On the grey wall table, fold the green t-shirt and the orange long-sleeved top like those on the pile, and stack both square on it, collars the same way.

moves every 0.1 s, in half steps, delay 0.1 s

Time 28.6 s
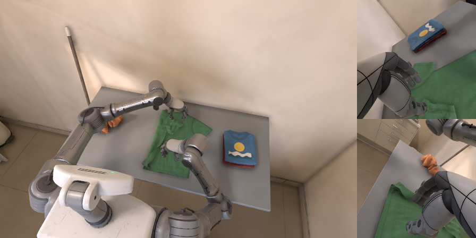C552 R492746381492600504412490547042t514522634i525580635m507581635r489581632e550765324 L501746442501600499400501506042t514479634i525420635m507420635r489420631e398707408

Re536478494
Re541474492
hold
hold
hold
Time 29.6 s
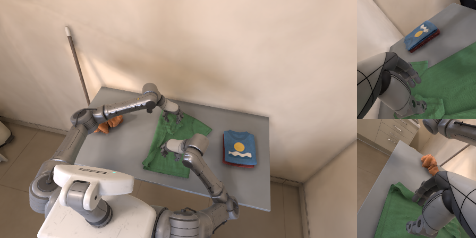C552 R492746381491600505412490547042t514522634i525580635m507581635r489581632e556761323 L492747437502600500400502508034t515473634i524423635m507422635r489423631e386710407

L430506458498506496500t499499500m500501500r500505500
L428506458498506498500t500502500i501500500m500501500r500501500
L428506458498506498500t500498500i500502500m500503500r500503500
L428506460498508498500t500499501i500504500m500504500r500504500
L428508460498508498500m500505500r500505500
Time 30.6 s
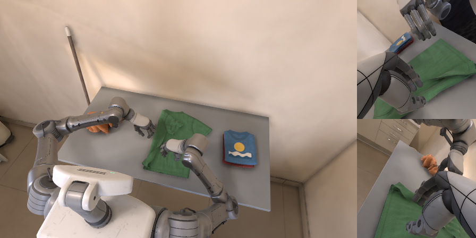C552 R492746381492600505412490547042t514522634i525580635m507581635r489581632e556761323 L455752414509600499402509520016t516465634i525433635m507432635r489433631e344718394

L469526442498502498500m500501500r500502500
L469526442498504496500t500497499i500502500m500502500
L469526440t500502501i500500501m500501501r500502500
L467524442498502498500t500501500m500500501
L471528444498502496500t500494498i500504498m500502499
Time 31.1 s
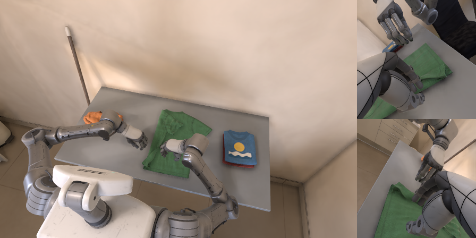C552 R492746381492600504412490547042t514522634i525580635m507581635r489581632e556761323 L448759401512599498403512522008t517461633i524437635m507435635r489435631e335722386

L483542451498502494500t500501501i500502500m500502500
L496552460498502494500t500499500i500502499m500502499
L501536476t500493498i499505499m500503499
L503512490500500498500t500501501i500499500m499500500
Lt500497499i500501500m500501500
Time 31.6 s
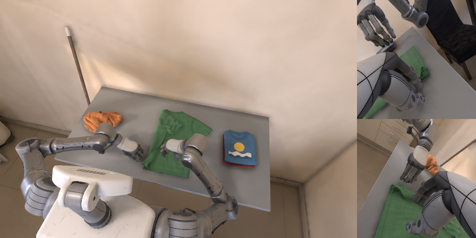C552 R492746381492600504412491547042t514522634i525580635m507581635r489581632e556761323 L444769390516599497404516523005t517460633i524439634m507437635r489436631e328729378

Lt500493498i500503499m500502499
Lt499503501i501498501m500499501
hold
L502498498m500498501
L504498496
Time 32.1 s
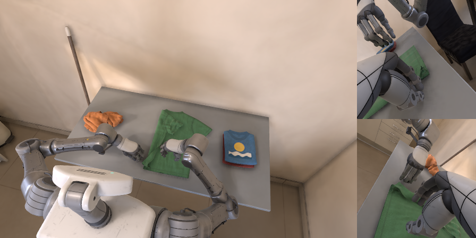C552 R492746381492600504412491547042t514522634i525580635m507581635r489581632e556761323 L445769390516599497404517523007t517460634i525438635m506437636r489436631e329729378

hold
hold
hold
R500500500e506494500
R495504510498496498500e514484509
R492508530496492498500e525466521
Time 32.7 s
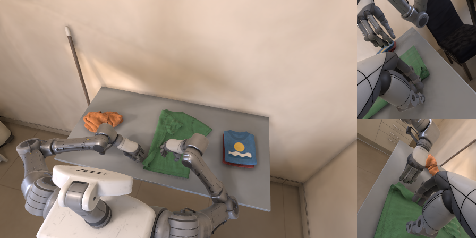C552 R492746381492600504412491547042t514522634i525580635m507581635r489581632e558760323 L445769389516599497404517523009t516462634i525437635m506437635r489436631e329729378

R491516552492488498500e538444536
R498526572488488497500e549422545
R515534589486492497500e559400548
R542536605488500497500e563380546
R577534617492512496500e562372536
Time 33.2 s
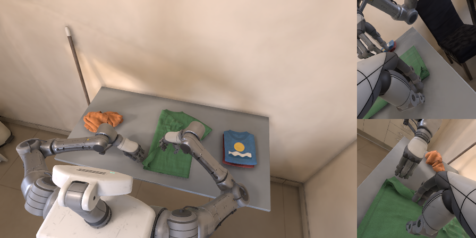C552 R491752396495600495408498539042t514522634i525580635m507581635r489581632e567744333 L445769389516599497404517523009t516462634i525437635m506437635r489436631e329729378

R611524623498524496500e557368525
R641508620504532496500e549372513
R658492609510536495500e540384502
R653480589514534493500e530402496
R629474564514528495500e523426489
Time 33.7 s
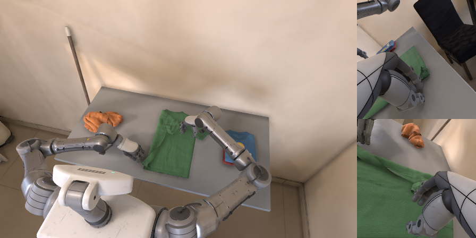C552 R525757429498600494420502560042t514522634i525580635m507581635r489581632e582707338 L445769389516599497404517523009t516462634i525437635m506437635r489436631e329729378

R584478535510520497500e512456495
R539488514506510496500
hold
R500498500
R500498498
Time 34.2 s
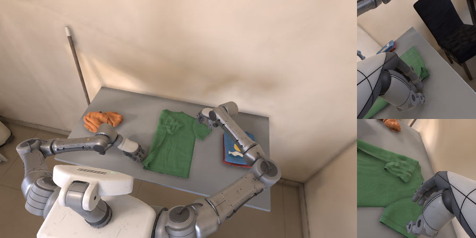C552 R540753436500600500427500569042t514522634i525580635m507581635r489581632e584701337 L445769389516599497404517523009t516462634i525437635m506437635r489436631e329729378

L500500498
L508504492502500508500
L521510485505500518500
L531508486505500518500
L533502488
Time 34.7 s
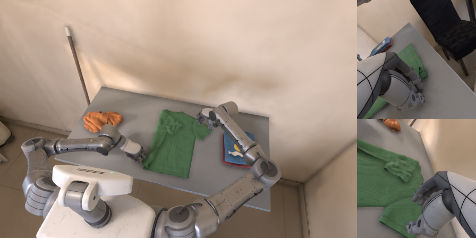C552 R540753436500600500427500569042t514522634i525580635m507581635r489581632e584701337 L448770388508600498403508523009t516462634i525437635m506437635r489436631e333730380

L531498488
L529498488
L531498490
L533498490
L531498490
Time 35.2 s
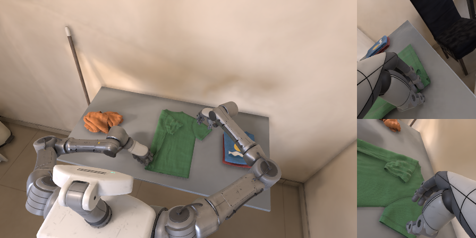C552 R540753436500600500427500569042t514522634i525580635m507581635r489581632e584701337 L456770386506600499403506523009t516462634i525437635m506437635r489436631e342734385

L531498490
L531496490
L531496488
L529498488
L529500490
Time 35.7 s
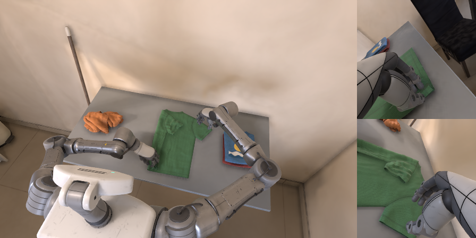C552 R540753436500600500427500569042t514522634i525580635m507581635r489581632e584701337 L465770383506600499403506523009t516462634i525437635m506437635r489436631e353738388

L529500492
L529498492
L529498492
L529500490
L529500492
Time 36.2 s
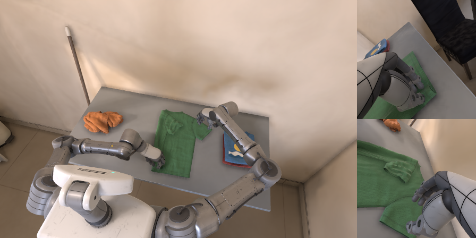C552 R540753436500600500427500569042t514522634i525580635m507581635r489581632e584701337 L473770381506600499403506523009t516462634i525437635m506437635r489436631e359740390

L529498492
L527498492
L527500490t500501500i500499500m500499500r500499500
L527496492
L525488491
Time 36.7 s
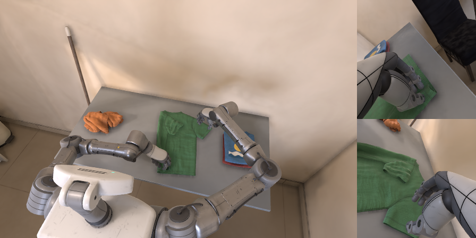C552 R540753436500600500427500569042t514522634i525580635m507581635r489581632e584701337 L481771379506600499403506523009t516462634i525437635m506437635r489436631e368742391

L525484491t500501500i500499500m500498500r500499500
L525484489m500499500
L523486489t500502500i500498500m500498500r500498500
L523484491t500501500i500499500m500499500r500499500
L523484491t500502500i500498500m500498500r500498500
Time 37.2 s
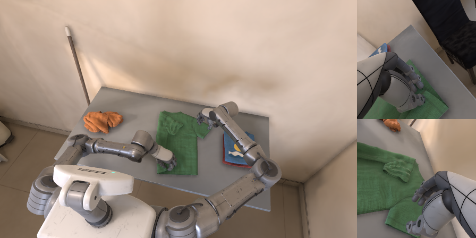C552 R540753436500600500427500569042t514522634i525580635m507581635r489581632e584701337 L487767377506600499403506523013t516464634i525435635m506435635r489434631e376741393

L525484491t500501500m500499500r500499500
L527490492t500503500i500497500m500498500r500497500
L531494490500498500500t500501500i500499500m500499500r500499500
L531498490500498502500t500503500i500497500m500497500r500497500
L533498490t500501500i500499500m500499500r500499500
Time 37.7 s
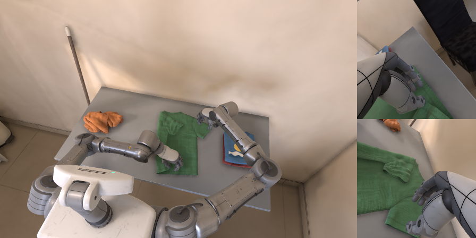C552 R540753436500600500427500569042t514522634i525580635m507581635r489581632e584701337 L495765376506600499403506522018t516466634i525433635m507433635r489432631e384740395

L533500490502498502500t499503500i500497500m500497500r500497500
L533498488t500501500i500499500m500499500r500499500
L531498490500498500500t499503500i500497500m500497500r500497500
L531498490500498500500t500501500i500499500m500499500r500499500
L533498490t499504500i500496500m500496500r500497500
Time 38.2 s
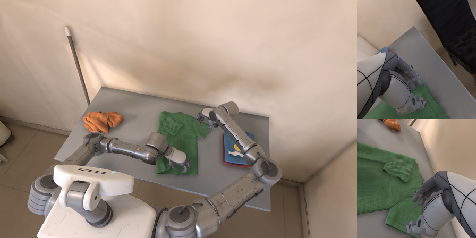C552 R540753436500600500427500569042t514522634i525580635m507581635r489581632e584701337 L505765373504600499402504521025t515470634i525429635m507429635r489428631e396740394

L533498490502498502500
L520498493r500498500
L506498496
hold
hold
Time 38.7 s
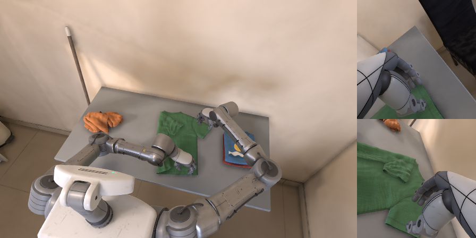C552 R540753436500600500427500569042t514522634i525580635m507581635r489581632e584701337 L510765372502600500402502520030t515473634i525426635m507426635r489426632e402739394

hold
hold
hold
L496498498
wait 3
R500510502502498500500t500501500i500499500m500498500r500499500 L510502503500496500500t500499500i500501500m500501500
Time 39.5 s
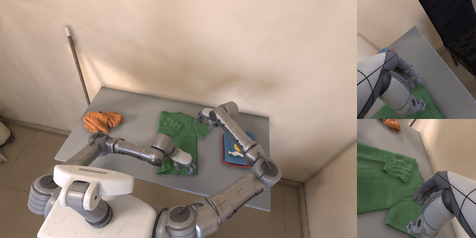C552 R540753436500600500427500569042t514522634i525580635m507581635r489581632e584701337 L510765372503600500402503520030t515473634i525426635m507426635r489426632e401739394

R502522506502496502500t500502500r500498500 L522504503500492498500t500498500i500502500r500501500
R504528508502494502500t500504500m500499500 L528506504500492498500t500495499
R504526508502494502500t501509498i500496499m500499499r500497500 L528506504500492500500t501491498i499504499m500502499r500502500
R502526508t500502500i500497500m500497500 L526506504500492500500t500499500i500501500m500500501
R504526508502496500500t500505499m500498500r500497500 L526504504500492498500t500498500i500502500m500501500r500502500
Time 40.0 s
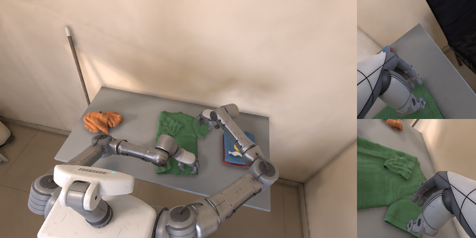C552 R541760438498600501424498565034t515528634i525577635m507579635r489578632e582705338 L516767373503600500401503513022t516466633i525429635m507428635r489427631e407741392

R504526508502494500500t501511497i499494499m500496499 L526504506500492498500t499504501i500500501
R502526508502494500500t500501500i500499500m500499500r500497500 L526506506500492498500t499500500i500501500
R504526508502494502500t499498500 L526506504500492498500t500495499i500503499m500502500r500501500
R502524508t499502500i500498500m500499500 L524504503500492498500t500501500i500501500m500499500
R500514504t499497501i500500501m500499500 L514502501m500502500
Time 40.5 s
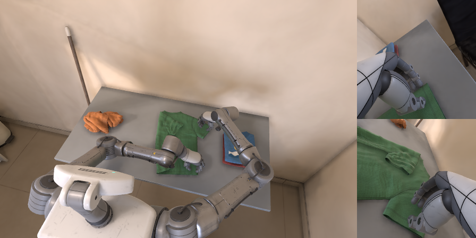C552 R543767441497600502421496562029t515530633i525575635m507576635r489574632e579710341 L523769375504600499400504506020t516466634i525431635m507429635r489429631e413742390

Rt499498500m500500501
Rt500505499i500497499m500498500 Li500499500
Rt500498501i500499500
Rm500498500
R498498500500498500500t499495501
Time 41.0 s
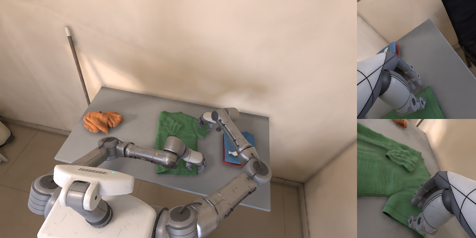C552 R543769442497600502421496562025t516532634i525572635m507573635r489574632e579710341 L525769375504600500400504505023t515469634i525430635m507430635r489430631e414742390

Le501482512
L498498498e496452532
Le495426546
Le497416546
Le500416540
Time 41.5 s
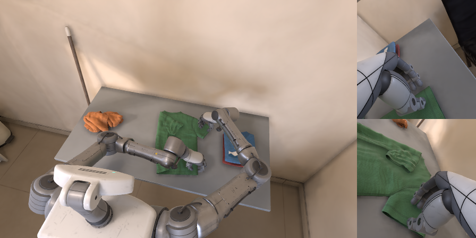C552 R543769442497600502421496561029t515528634i525573636m507573635r489574632e579710342 L525769375504600500400504505023t515469634i525430635m507430635r489430631e412729398

Le502426530
hold
hold
L498498498
hold
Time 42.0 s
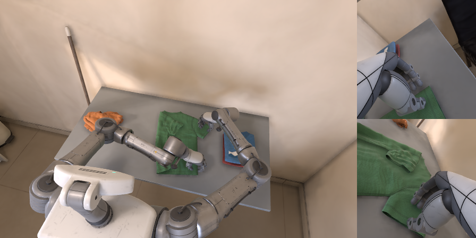C552 R543769442497600502421496561029t515528634i525573636m507573635r489574632e579710342 L525769375504600500400504505023t515469634i525430635m507430635r489430631e413719401

hold
R498502496 L498504498
R500508494 L496510498
R500512494 L496512498
R500512496 L496512498
hold
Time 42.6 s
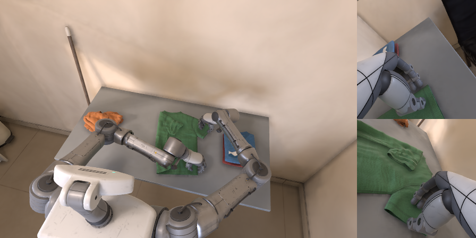C552 R543771441497600502421496561029t515528634i525573636m507573635r489574632e579712341 L525771375504600500400504505023t515469634i525430635m507430635r489430631e412721401

R498500498 L496502498
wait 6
R498496498
hold
hold
hold
R498500498
R498502498 L498500498
R498502500 L498502498
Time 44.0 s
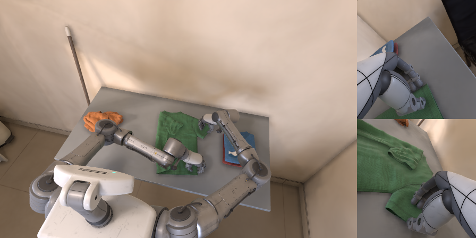C552 R544772441497600502421496561029t515528634i525573636m507573635r489574632e579712341 L525772375504600500400504505023t515469634i525430635m507430635r489430631e412722401

R498502500
R496504498
L498502500
Lt500500501
hold
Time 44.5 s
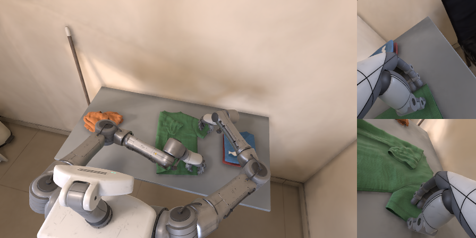C552 R543772441497600502421496561028t515528634i525573636m507573635r489574632e579712341 L525772375504600500400504505023t515469634i525430635m507430635r489430631e412722401

L498504500
hold
Rt500499501m500501500
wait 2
Rt500502500i500498500m500499500r500497500 Lt500499500i500502500m500501500r500501500
R496504500t501507498i500495499m500497499r500493500 L496504500t500498500
Rt501515496i499491498m500495499 L494504500t500497500i500503500m500503500r500503500
R494504502t502522493i499488496m500493498 L492504500t501494499i500503499m500501500r500506500
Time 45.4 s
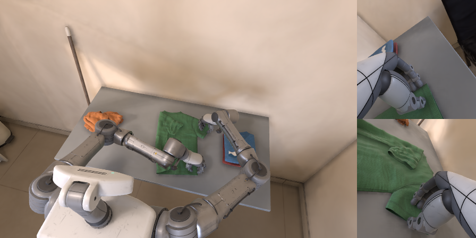C552 R543772441497600502421496561023t516532634i525570635m507572635r489569632e579712341 L524772375504600500400504505020t515468635i525431636m506431635r489430631e412722401

R494502502t503528489i498484494m500492497 L492504500t500498500i500502500r500501500
Rt502522491i499487495m500493498r500498500 L492504500t500499500r500502500
R496502500t501518491i499487495m499494498r500498500 L494502498t501490497i499505499m500503499r500503500
R494502500t501518491r500497500 L494504498t502481493i498511496m500506498r500505500
R494502502t501519491i498485495m500495499r500497500 L492504498t503471487i498517493m500510496
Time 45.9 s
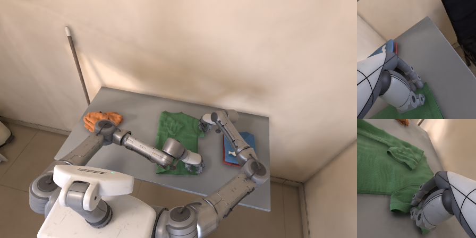C552 R542773442497600502421496561000t519548629i525563633m506563632r489565632e578713342 L523772375504600500400504505009t517460633i524436635m506433635r489436632e411722401

R494504502t501519491 L492500500t502475488i498514494
R494504502t501520490i497484494m500495499r500497500 L492502500t501480490i498513494m499506498r500501500
R494504500t502521490i498483494m500495499 L494504500t501483491i498514494r500501500
R494504502t502522489m500495498r500498500 L494506500t501483491i498516493m500504499r500502500
R494506502t502523489i498482493m500495498r500498500 L494506500t501483491r500502500
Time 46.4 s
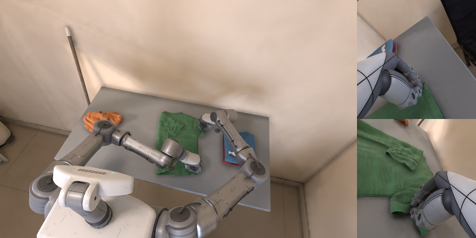C552 R542773443497600502421496561000t518548630i525562634m507561633r489561632e577713343 L522773375504600500400505505000t520446628i524439634m506442632r489439631e409723401

R492506500t502524489i496482493m499494498r500498500 L492506500t501483491i498517493m500503499
R492506500t502524489 L490506501t501483491r500502500
Rt502524488m500493498r500498500 Lt501483491i498518493m500503499
R496506500t502525487i498480492m500493497 L494506500t501483491
Rt502525487m500493497r500498500 Lt501483491i497519492
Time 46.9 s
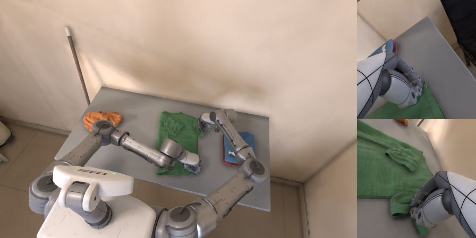C552 R541773443497600503421496561000t518548631i524562635m506560634r489558632e577713343 L521773375505600499400505505000t520445628i524438634m506444631r489442632e408723401

R496506500t503525487 Lt501482490m500503499r500501500
Rt503526487m500492497 L496506502t501482490i498520492
Rt503526487i494481492r500499500 Lt501482490
Rt503526487 L496504500t501482490r500501500
Rt503526486i494480491m499491496r500499500 Lt501481490m500503499
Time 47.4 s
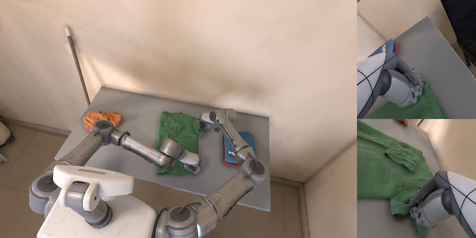C552 R541772443496600502421496561000t518548631i526561635m507560634r489556632e577713343 L521773375505600500400505505000t520445628i527440635m506445632r489443632e408723401

R498498500500500500500t503527486 L498498500500500500500t497513506i498500501m500495504r500502500
Rt503527486i496479491r500499500 Lt498510506i498503501m500498504r500505500
Rt503527486 Lt498507505i498504500m500500503r500505500
Rt503527486i498477490 Lt500501502i499506500m500504501
Rt503527486 Lt500498501i500507499m500505500
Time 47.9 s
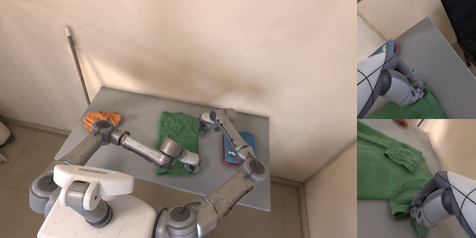C552 R541772444496600502421496561000t518548632i523562636m505559634r489555632e577713343 L521772376505600499400505505000t518453634i525441636m507443636r489447632e408723401

Rt503527486 Lt500497500m500506499
Rt503527486i491481492m500491496r499499500 Lt501490497i498509497m500504498
Rt503527485i490483492 Lt503475489i496516493m499508495
Rt503528485 L498500498t502478490i496514494m499506496
R498500498t503528485m500490496r500499500 L498494498t501491496i498507497m500500499r500496500
